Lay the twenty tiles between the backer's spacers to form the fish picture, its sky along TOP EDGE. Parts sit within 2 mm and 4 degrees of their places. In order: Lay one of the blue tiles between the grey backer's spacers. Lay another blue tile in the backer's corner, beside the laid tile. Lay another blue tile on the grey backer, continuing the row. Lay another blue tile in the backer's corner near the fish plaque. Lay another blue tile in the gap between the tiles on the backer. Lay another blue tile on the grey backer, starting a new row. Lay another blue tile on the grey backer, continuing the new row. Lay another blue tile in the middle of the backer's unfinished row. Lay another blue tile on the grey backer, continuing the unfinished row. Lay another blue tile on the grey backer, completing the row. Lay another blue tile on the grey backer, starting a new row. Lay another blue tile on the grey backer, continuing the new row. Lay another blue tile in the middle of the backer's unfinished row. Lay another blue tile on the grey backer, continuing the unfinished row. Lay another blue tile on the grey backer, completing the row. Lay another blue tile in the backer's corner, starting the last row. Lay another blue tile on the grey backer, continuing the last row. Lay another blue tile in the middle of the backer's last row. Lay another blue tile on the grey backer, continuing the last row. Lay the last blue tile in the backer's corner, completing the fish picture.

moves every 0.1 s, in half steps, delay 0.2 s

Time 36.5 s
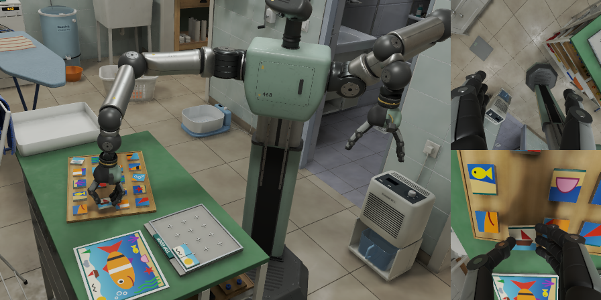C531 R413739554489599496588512547033t500474645i523524646m500524647r477524646e425642626 L621658530500600499402500520126t500576645i523426647m500426647r477426647e670579588

R612494437507414500500e530484428
R614498437504412501500e537486425
R613498438503414502500 Le497500498
R613498438505414504500e549492419
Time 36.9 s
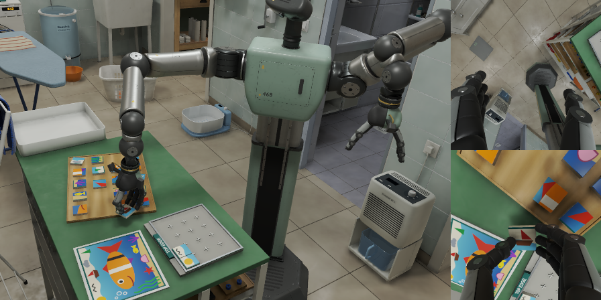C531 R435736541491599494545509589033t500474645i523524646m500524647r477524646e430638614 L621658529500600500402500520126t500576645i523426647m500426647r477426647e670579588

R610504438505414504500e554500420
R604514444502418504500e556504427
R590510448500428503500e556496437
R568510464500446503500
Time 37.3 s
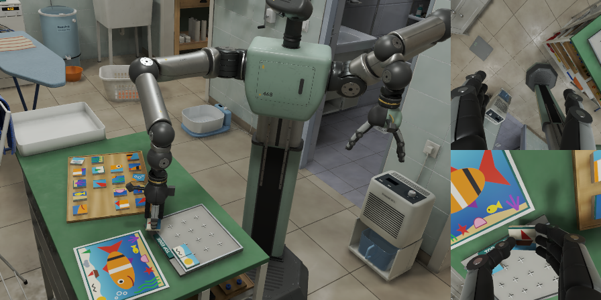C531 R459737527492599492482506598033t500474645i523524646m500524647r477524646e440636598 L622658529500600500402500520126t500576645i523426647m500426647r477426647e670579588

R545504477499464502500
R524502488499480502500
R511502496500490500500
hold
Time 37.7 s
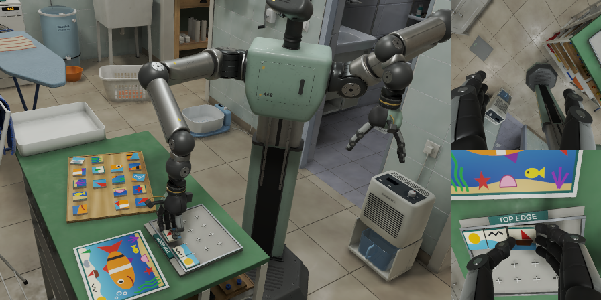C531 R473739519493599490447505585033t500474645i523524646m500524647r477524646e450636587 L622658529500600500402500520126t500576645i523426647m500426647r477426647e670579588

hold
hold
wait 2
R499498504
hold
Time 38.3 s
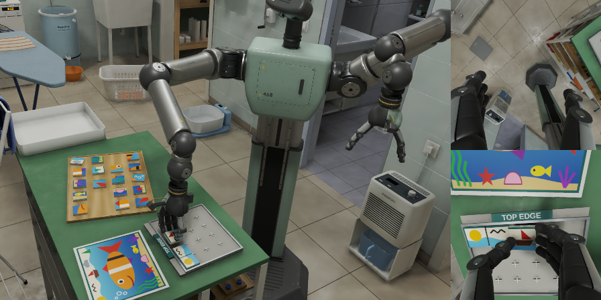C531 R474740518494599490445505583033t500474645i523524646m500524647r477524646e451636586 L622658529500600500402500520126t500576645i523426647m500426647r477426647e670579588

hold
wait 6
R499510502499498502500
R500518500499496502500
R502518501
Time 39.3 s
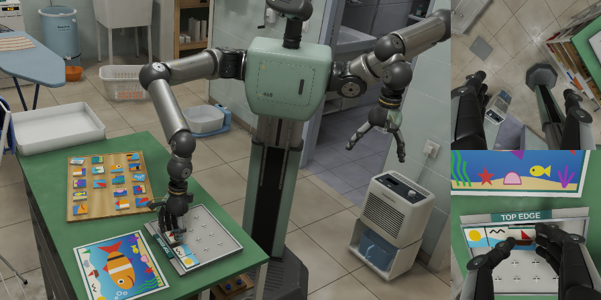C531 R474740518494599490445505583033t500474645i523524646m500524647r477524646e451636586 L622658529500600500402500520126t500576645i523426647m500426647r477426647e670579588

R502510501
R504506501
hold
R506500502
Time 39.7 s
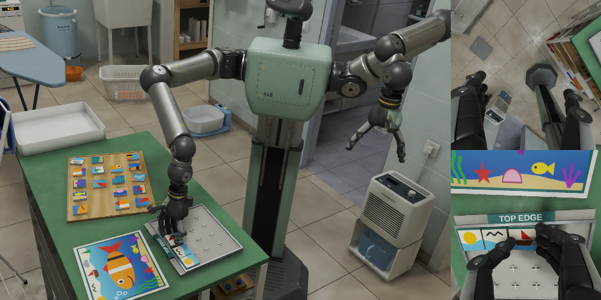C531 R474744518493599490444505582033t500474645i523524646m500524647r477524646e451638586 L622658529500600500402500520126t500576645i523426647m500426647r477426647e670579588

Rt500511497i500496500m500495499r500495499
R503498502t500504499i500499500m500498500r500498500
Rt500499500i500501500m500501500r500501500
hold
